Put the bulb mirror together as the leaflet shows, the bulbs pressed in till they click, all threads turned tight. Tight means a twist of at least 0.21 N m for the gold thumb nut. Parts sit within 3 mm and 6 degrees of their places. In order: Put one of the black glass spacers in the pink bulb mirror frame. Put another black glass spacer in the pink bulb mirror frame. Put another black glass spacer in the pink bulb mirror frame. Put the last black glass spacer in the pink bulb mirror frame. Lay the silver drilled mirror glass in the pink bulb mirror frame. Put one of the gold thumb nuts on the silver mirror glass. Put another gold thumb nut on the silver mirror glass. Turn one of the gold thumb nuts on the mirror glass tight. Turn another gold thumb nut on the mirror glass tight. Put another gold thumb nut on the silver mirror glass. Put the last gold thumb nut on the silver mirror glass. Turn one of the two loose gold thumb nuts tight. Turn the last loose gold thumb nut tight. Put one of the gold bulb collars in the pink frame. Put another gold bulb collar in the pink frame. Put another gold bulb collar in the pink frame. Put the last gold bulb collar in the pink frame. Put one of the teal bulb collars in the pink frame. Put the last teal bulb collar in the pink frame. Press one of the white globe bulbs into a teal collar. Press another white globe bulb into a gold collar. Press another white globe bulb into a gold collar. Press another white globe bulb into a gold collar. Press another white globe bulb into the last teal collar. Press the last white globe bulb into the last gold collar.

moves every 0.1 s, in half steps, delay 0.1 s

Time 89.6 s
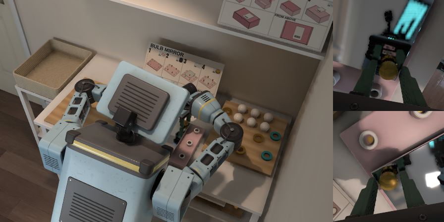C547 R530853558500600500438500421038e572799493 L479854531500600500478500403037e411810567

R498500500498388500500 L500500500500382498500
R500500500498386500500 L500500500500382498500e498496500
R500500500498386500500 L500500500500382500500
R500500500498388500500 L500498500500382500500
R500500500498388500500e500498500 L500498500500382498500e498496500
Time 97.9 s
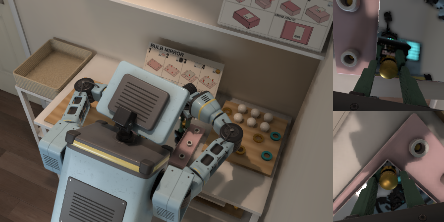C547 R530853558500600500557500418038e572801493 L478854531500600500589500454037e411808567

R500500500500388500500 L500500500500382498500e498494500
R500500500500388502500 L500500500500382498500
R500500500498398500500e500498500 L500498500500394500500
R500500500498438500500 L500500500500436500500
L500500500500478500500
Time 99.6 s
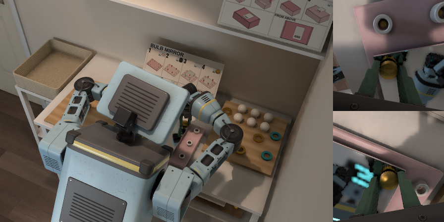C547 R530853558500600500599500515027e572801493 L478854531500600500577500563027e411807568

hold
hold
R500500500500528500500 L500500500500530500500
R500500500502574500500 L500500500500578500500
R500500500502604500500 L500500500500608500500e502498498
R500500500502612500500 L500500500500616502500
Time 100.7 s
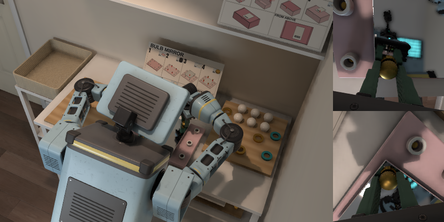C547 R530853558500600500530500405027e572800493 L479854531500600500570500429026e411809568

R500500500502612500500 L500500500502618502500
R500500500502614500500 L500500500502618502500
R500500500502614500500 L500500500502616502500e502496500
R500500500502614500500 L500500500502618502500
R500500498502612498500e502492498 L500500500502618500500
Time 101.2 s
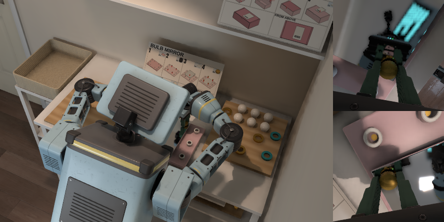C547 R530853558499600499431499428027e572800493 L479854531500600499468499405026e411809568

R500500498502612498500 L500500500502618500500
R500500498502612498500 L500500500502618500500e498498500
R500500498502612498500 L500500500502616500500
R500500498502612498500 L500500500502618500500
R500500498500612498500 L500500500500618500500
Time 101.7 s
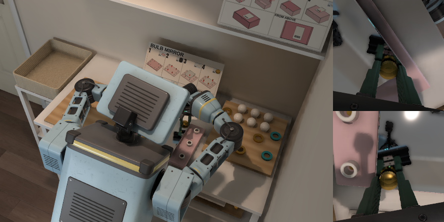C547 R530853558500600500403500525027e572798493 L479854531500600500401500486026e411809567

R500500498500614500500e498490500 L500500500500618500500e500498500
R500500498500612500500 L500500500502616500500
R500500498500612498500 L500500500502618500500
R500500498500612498500 L500500500500618502500
R500500498502612500500 L500500500500616502500
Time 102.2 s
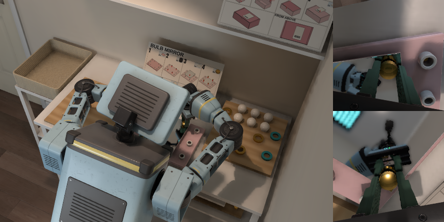C547 R530853558500600500474500596027e571797493 L478854531500600500443500582026e411810567

R500500498502614500500 L500502500502618500500e498496500
R500500500500612500500 L500502500502618500500
R500500500500584500500e498492500 L500502500502588500500
R500500500500538500500 L500500500502540500500
R500500500500510500500
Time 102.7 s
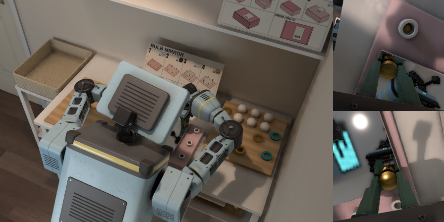C547 R530853558500600500559500581026e571795493 L478854531500600499532501595026e411810567

hold
R500500500500500500511 L500500500500500500511
hold
hold
hold
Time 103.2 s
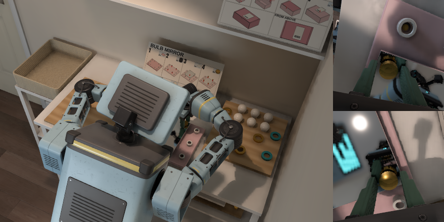C547 R530853558500600500560500580037e571795493 L478854531500600499534501594037e411810567

hold
R500500500500470500500 L500500500500470500500
R500500500500424500500 L500500500500422500500
R500500500500396500500 L500500500500392500500
R500500500498390500500 L500500500500384500500e502494500
R500502498498388500500 L500500500500384500500
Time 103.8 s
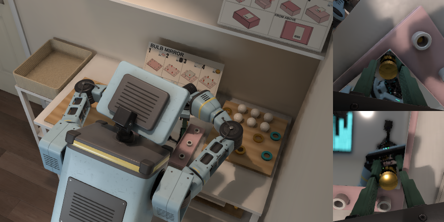C547 R530853558500600500507500600037e571796493 L478854531500600500475500597037e411810567

R500500500500388500500 L500500500500384500500
R500500500500388500500e500498500 L500502500500382500500
R500500500498388500500 L500500500500382498500
R500500500498386500500 L500500500500382498500e498494500
R500500500500388500500 L500500500500384500500
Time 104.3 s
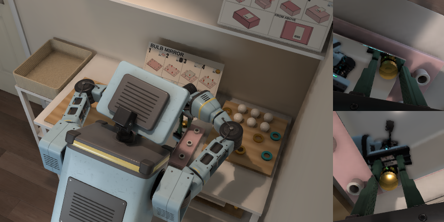C547 R530853558500600500417500555037e571797493 L478854531500600500402500522037e411810567

R500500500500388500500 L500500500498382500500
R500500500498386500500 L500500498498382498500
R500500500498388500500 L500500500500384500500e502494500
R500500500498388500500 L500500500500384500500
R500500500500388500500 L502500500500382500500
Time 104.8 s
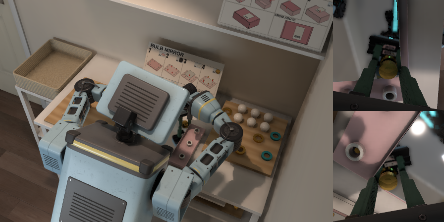C547 R530853558500600500411500454037e571799493 L478854531500600500437500423037e411809567

R500500500500388502500 L500500500500382498500e500496500
R500500500498388500500 L500500500500384498500
R500500500498388500500 L500500500498384498500
R500500500498388500500e500500500 L500500500498384500500
R502502500498388500500 L500500500500382500500e502494500
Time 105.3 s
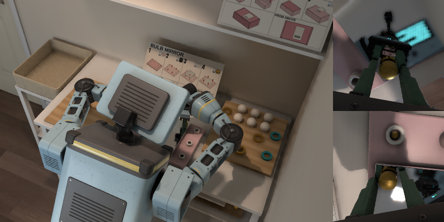C547 R530853558500600500496500400037e572801493 L478854531500600500540500408037e411809567

R500500500500388500500 L500500500500382500500
R498500500500386500500 L500500500500382498500
R500500500498388500500 L500500500500384498500e500496500
R500500500498388500500 L500500500500384498500
R500500500498388500500 L500500500498382500500
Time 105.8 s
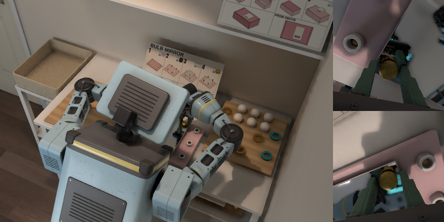C547 R530853558500600500585500447037e572801493 L479854531500600500600500494037e411808567

R500500500498388500500 L500500500498384500500e500496500
R500500500500416500500 L500500500500414500500
R500500500500462500500 L500500500502460500500
L500500500
R500500500500500500500
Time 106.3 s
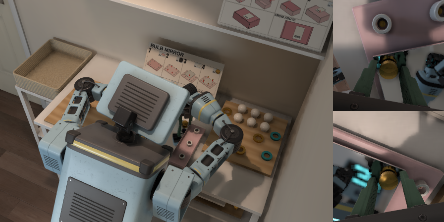C547 R530853558500600500599500514037e572802493 L479854531499600500578500562037e411807568

R500500500500500500462 L500500500500500500462
L500500500
hold
hold
hold
R500500500500530500500 L500500500500532500500
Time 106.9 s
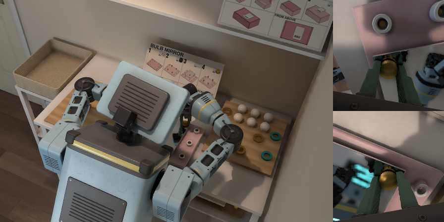C547 R530853558500600500599500515027e572802493 L479854531499600500578500562027e411807567

R500500500502576500500e500492500 L500500500500580500500
R500500500502604500500 L500500500500608500500
R500500500502612500500 L500500500500616500500
R500500500500614500500 L500500500500618502500
R500500500502612500500 L500500500500616502500e502496500
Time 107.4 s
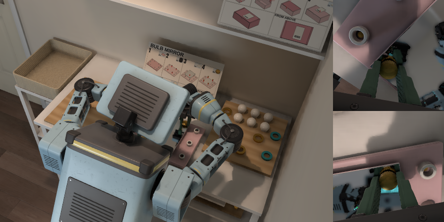C547 R530853558500600500586500449027e572801493 L478854531500600500600500496026e411808567

R500500500502612500500 L500500500500618502500
R500500500502614500500e500492500 L500500500500618502500
R500500500502612500500 L500500500502618502500
R500498500502612500500 L500500500502618502500
R500498500502612500500 L500500500502618502500e502496500
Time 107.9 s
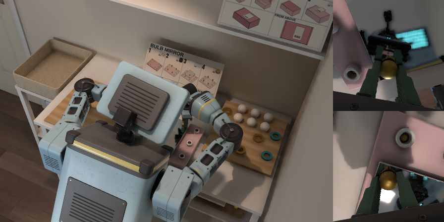C547 R530853558500600500498500400027e571800493 L478854531500600499542499409026e411809568

R500498500502614500500 L500500500502618500500
R500498500502612500500 L500500500502616500500
R500498498502612498500e502492498 L500500500502616500500
R500498498502614498500 L500500500502618500500
R500498498502612498500 L500500500502618500500e500496500
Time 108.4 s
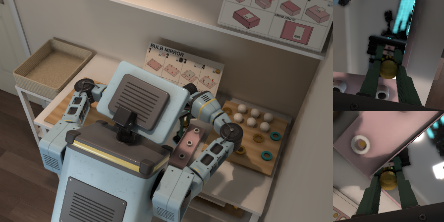C547 R530853558499600499412499453027e572799493 L478854531500600499438499422026e411810568

R500498498502612498500 L500500500502618500500
R500498498502612498500 L500500498502616500500
R500498498500612498500e498490500 L500498498502616500500
R500498498500612498500 L500498498500618500500
R500498498500614498500 L500498498500618502500
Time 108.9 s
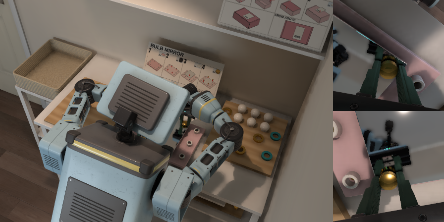C547 R530853558499600500416499554027e572798493 L479854531500600500402500520026e411810567

R500498498500612500500 L500498498500616502500e502496500
R500498498500612500500 L500498498500618502500
R500498498502612500500 L500498498500618500500
R500498498502614498500e498488500 L500498500500618500500
R500498498502614500500 L498498500502618500500e500496500
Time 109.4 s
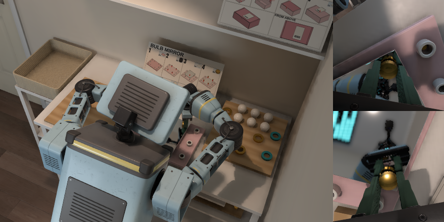C547 R530853558500600500505500600027e572797493 L479854531500600500474500596026e411810567

R500498500502584500500 L498498500502586500500
R500498500500538500500 L498498500502540502500
hold
L500498500500500500500
hold
